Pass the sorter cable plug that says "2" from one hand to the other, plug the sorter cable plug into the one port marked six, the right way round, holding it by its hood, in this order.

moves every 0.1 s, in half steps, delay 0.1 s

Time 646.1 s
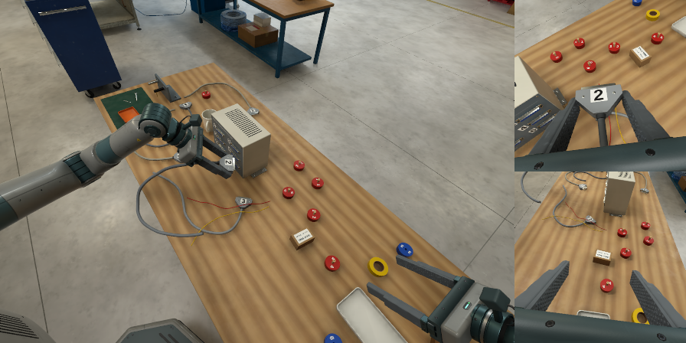C550 R576643298454562563581500559100e548636204 L475652386565575510516500401069e362649373

L405504614500452500500
L420502596500458500500
L440502569500470500500
hold
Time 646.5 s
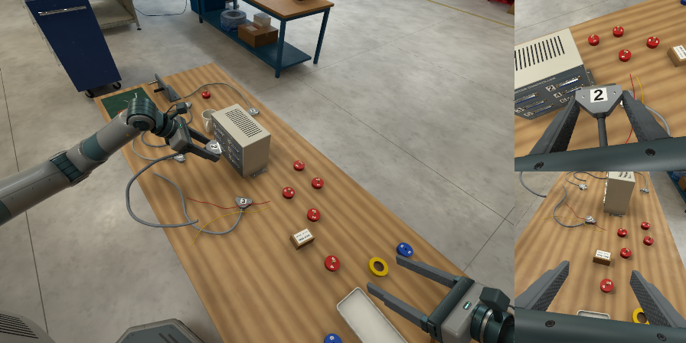C550 R576642298454562563581500559100e548636204 L462653403561575526539499408069e352649373

L482498518
L492498506500496502500
hold
hold
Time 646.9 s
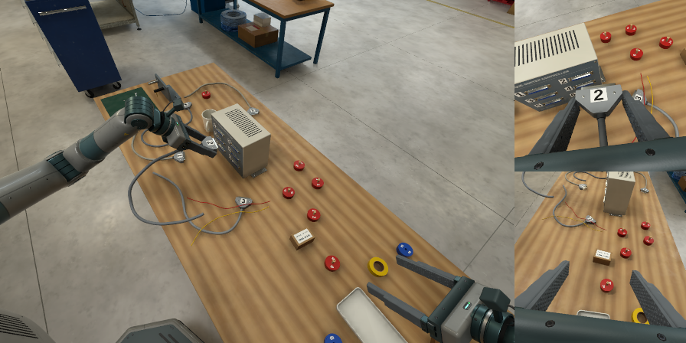C550 R576643298454562563581500559100e548636204 L459653406559575529545500410069e349649374

hold
hold
hold
hold
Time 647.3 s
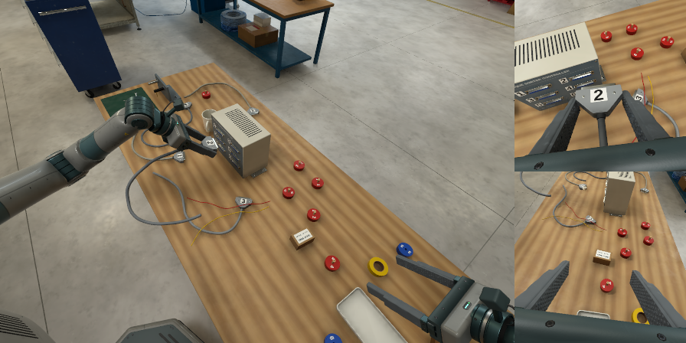C550 R576643298454562563581500559100e548636204 L459653407559575529545500411069e349649374

hold
hold
hold
L500520506500498498500
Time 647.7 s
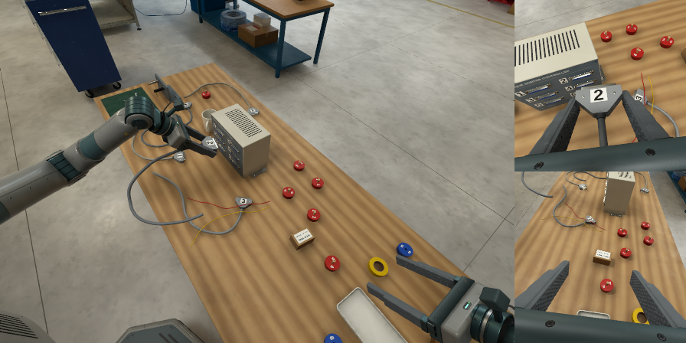C550 R576643298454562563581500559100e548636204 L459653407559575529545500411069e349649374

L506544512502496494500
L511578522504492492500
L513600528506490488500
L515614532508488486500
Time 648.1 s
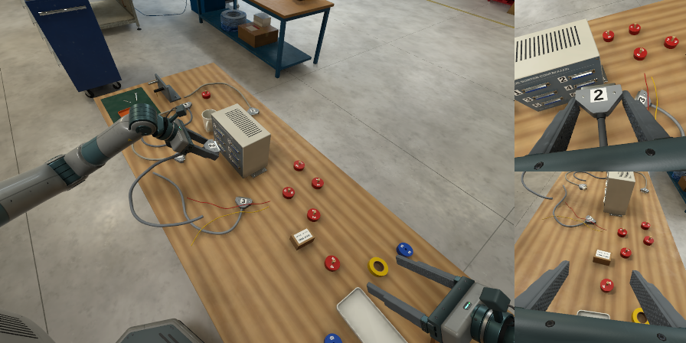C550 R576643298454562563581500559100e548636204 L460660409560574532547500412069e348652372

L517620534508486486500
L517622534508486486500
L519624534508486486500
L517624536510486486500
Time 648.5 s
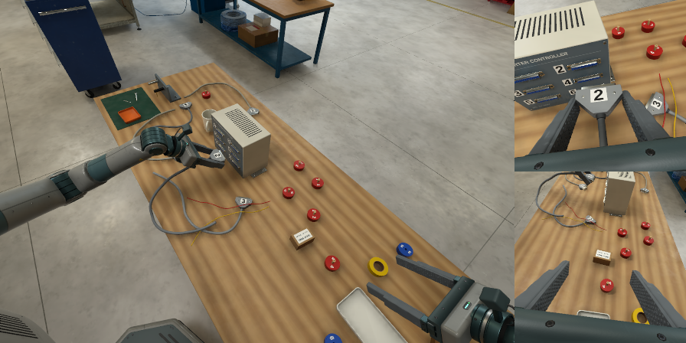C550 R576643298454562563581500559100e548636204 L464678414563568538553500415069e346663364

L517624536510486486500
L519618536510488486500
L523606537508488488500
L523574531506492490500
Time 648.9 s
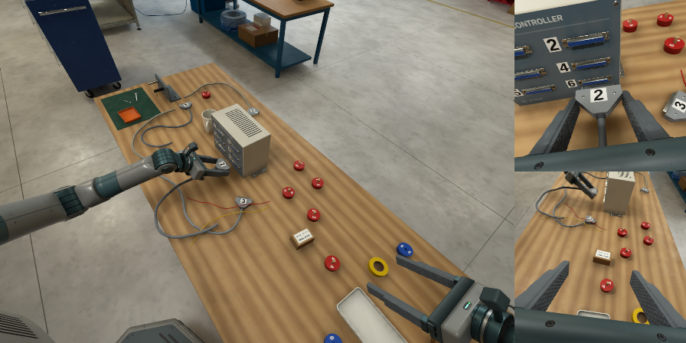C550 R576643298454562563581500559100e548636204 L467697420565561546558500418069e347672356

L521542525
hold
L508504508
hold
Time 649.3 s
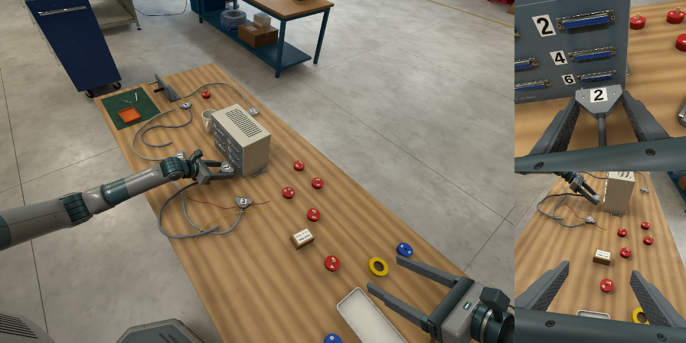C550 R576643298454562563581500559100e548636204 L470705423565558549560499420069e351676352

hold
L498496500
hold
L498496500
L504498506
L512498512
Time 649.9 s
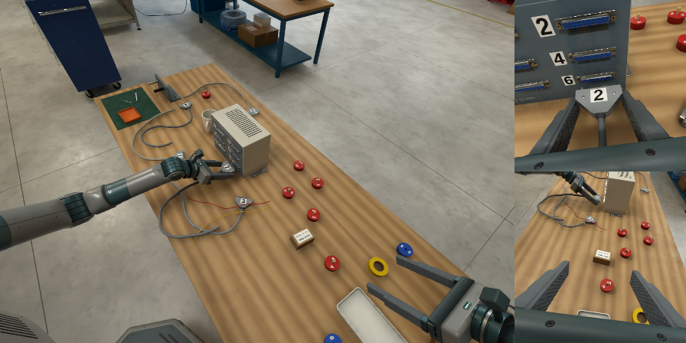C550 R576643298454562563581500559100e548636204 L471705424565558549560499420069e351676352

L516500514500498502500
L514500514
L512500510
L510498510500500500500
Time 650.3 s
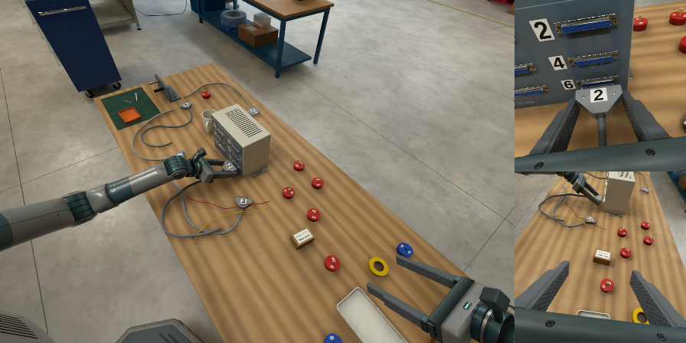C550 R576643298454562563581500559100e548636204 L473705426565558549561500420069e354675353

L512496510500502500500
L514494510498504502500
L518492514498508502500
L520492516498510504500
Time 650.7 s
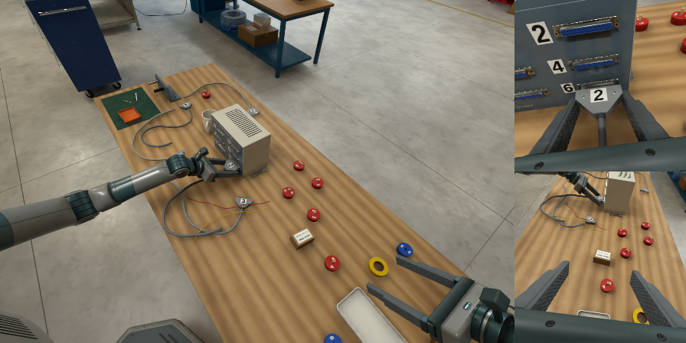C550 R575642298454562563581500559100e548636205 L474705427565559548560500420069e356674354

L520492516498510502500
L522490517500504502500
L522490515500488500500
L522488515502476498500
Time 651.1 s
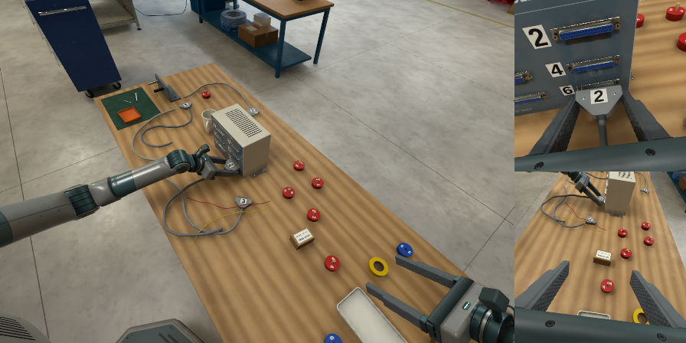C550 R575642298454562563581500559100e548636205 L475705427565562544556500417070e357671357

L520488512502476496500
hold
L516488512504506496500
L516488512504518496500
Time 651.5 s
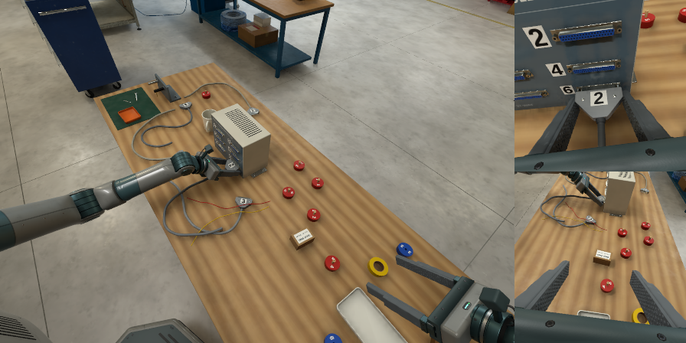C550 R576642298454562563581500559100e548636205 L476705428560563549564500423070e361673354

L514488512504520496500
hold
L514490508502500494500
L514490508502492494500
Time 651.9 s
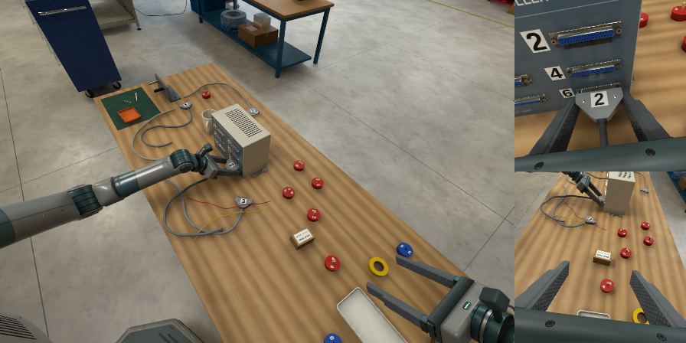C550 R575642298454562563581500559100e548636205 L476705428563563545558500419069e360670357

L514490508502490494500
hold
hold
hold
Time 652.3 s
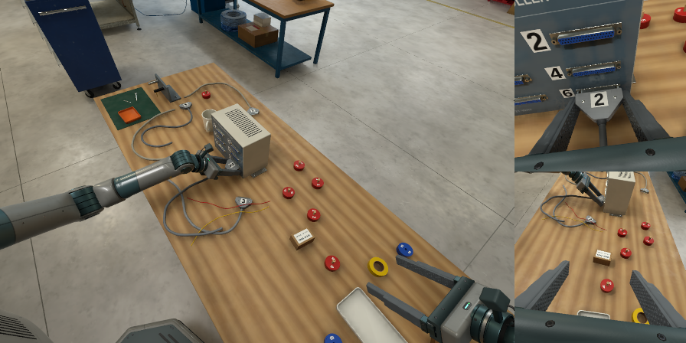C550 R576642298454562563581500559100e548636205 L476705428562563547560500420069e360671356

hold
L508492506500498500500
L506494504496500504500
L502494502496500506500
L502494502494498506500
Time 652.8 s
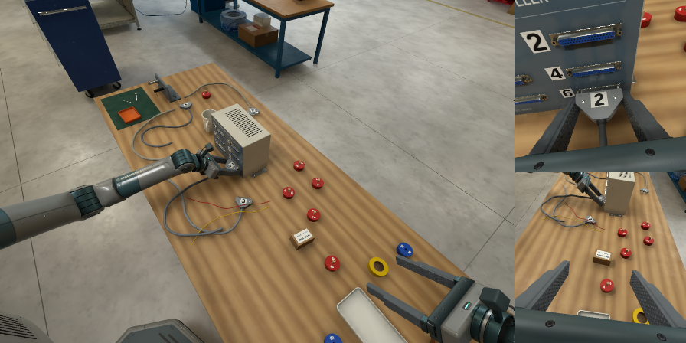C550 R576642298454562563581500559100e548636205 L476705428561565546561500420069e361671356

L506494504496494504500
L510494506498492502500
L514494508498500502500
L514494510500512502500
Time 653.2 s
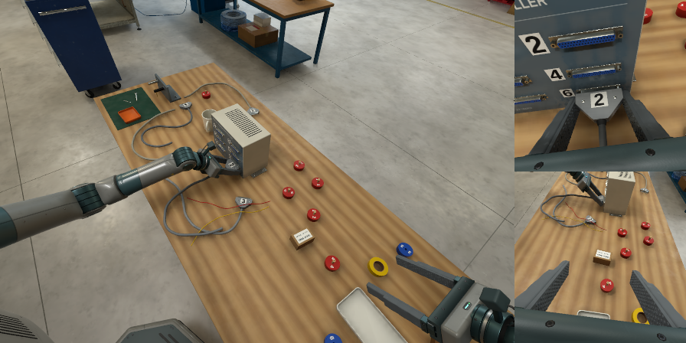C550 R576642298454562563581500559100e548636205 L476705428558567545561500421069e362670357

L514494512500516500500
L514494512500512500500
L512494510502496498500
L512494508502482498500
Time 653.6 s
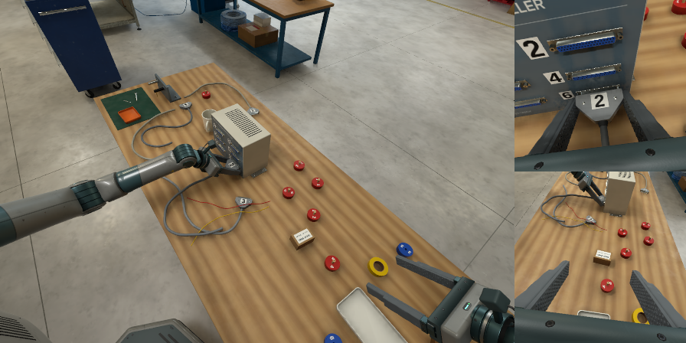C550 R575642298454562563581500559100e548636205 L477705428559569542558500418070e363667359

L512494508502480496500
hold
L510494506502498496500
L510494506502506498500
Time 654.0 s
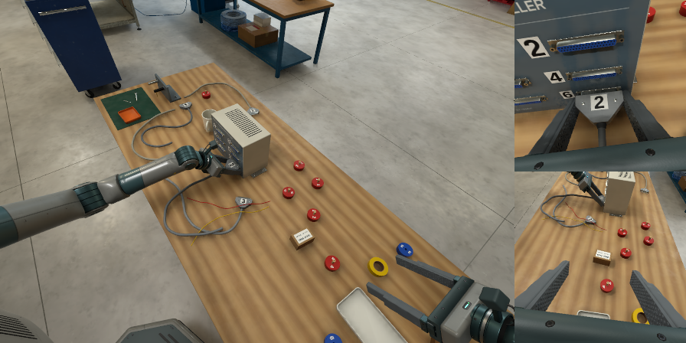C550 R576642298454562563581500559100e548636205 L477705429557569545562500422070e364669358

hold
hold
hold
L508494506502504498500
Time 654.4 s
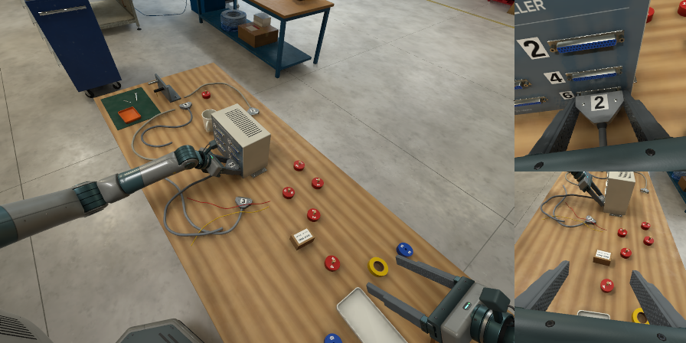C550 R576642298454562563581500559100e548636205 L477705429557569545561500421069e364668358

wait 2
L504494504
L500494500500500498500
L496496498
L494496496
L492496496500498500500
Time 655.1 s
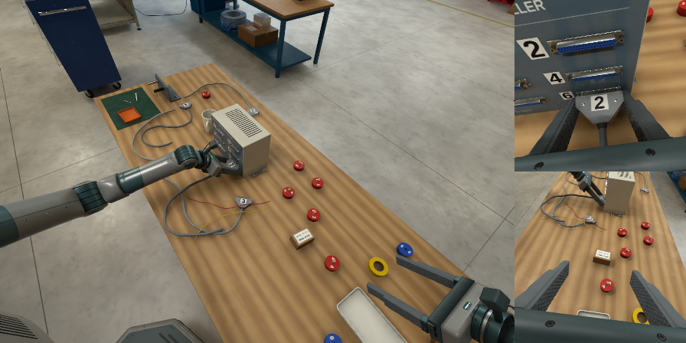C550 R576643298454562563581500559100e548636205 L477705429558569544561500421069e364668358

hold
hold
hold
hold
L494496496500500500523
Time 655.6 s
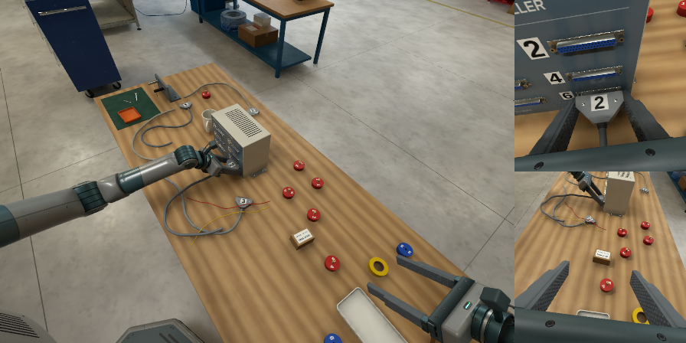C550 R576643298454562563581500559100e548636204 L477705429558568544561500421069e363668358

hold
hold
hold
L492492496
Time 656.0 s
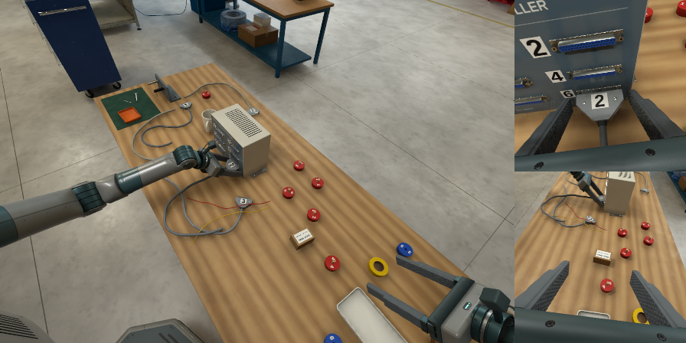C550 R576642298454562563581500559100e548636204 L476705428558568545561500421092e362669358

L484476488
L472454479
L465430473
L463406473
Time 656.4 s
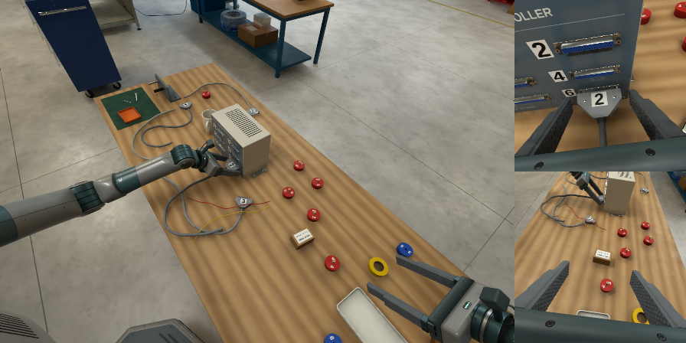C550 R576643298454562563581501559100e548636204 L474701427558569545561500421092e361669358

L469384477
L476368483
L482356488500500500500
L486364490
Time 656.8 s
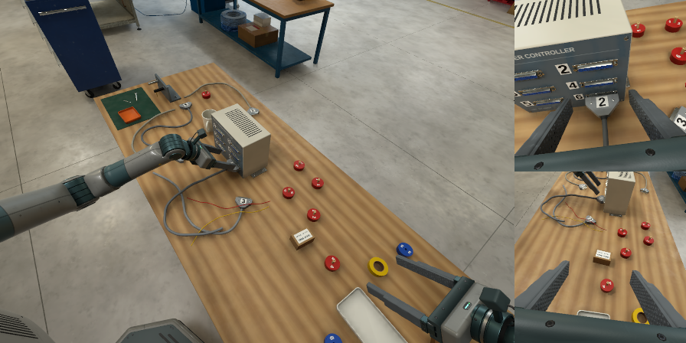C550 R576643298454562563581500559100e548636204 L470684423558568545561500421092e356666362

L488382492
L490414494
L492448496
hold
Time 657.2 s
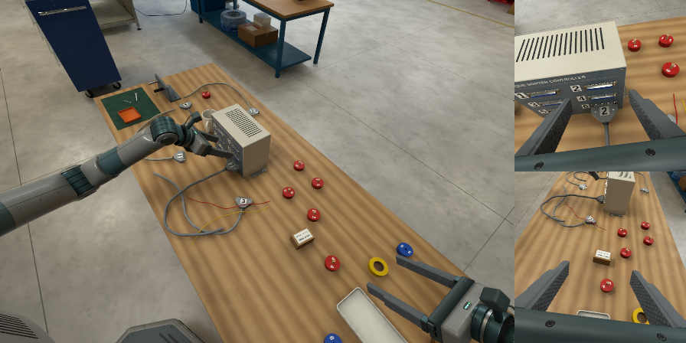C550 R576643298454562563581500559100e548636204 L469667422558568545561501421092e357659367

hold
hold
hold
hold
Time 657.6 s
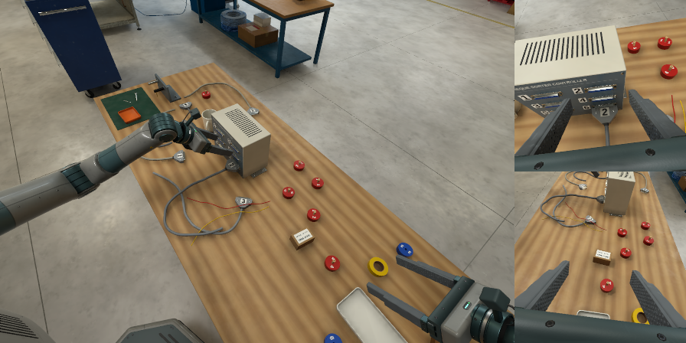C550 R576643298454562563581500559100e548636204 L468665422558568545561500421092e357657368

hold
hold
hold
hold
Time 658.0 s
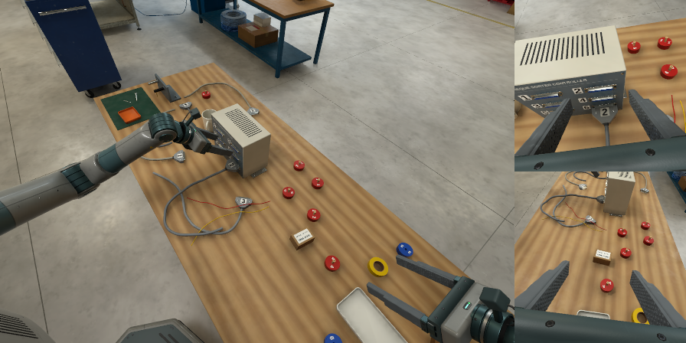C550 R576643298454562563581500559100e548636204 L468665422558568545561500421092e357657368

hold
hold
hold
hold
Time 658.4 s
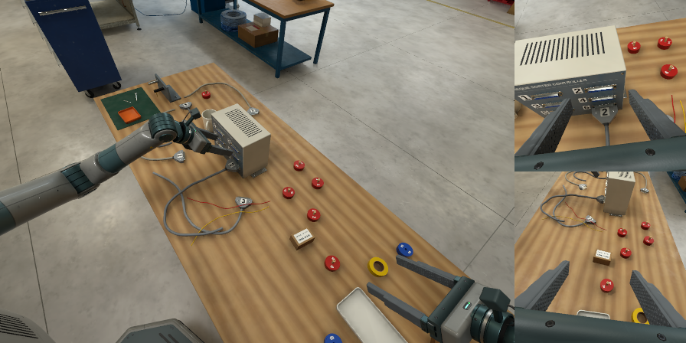C550 R576643298454562563581500559100e548636204 L468665422558568545561500421092e357657368

done
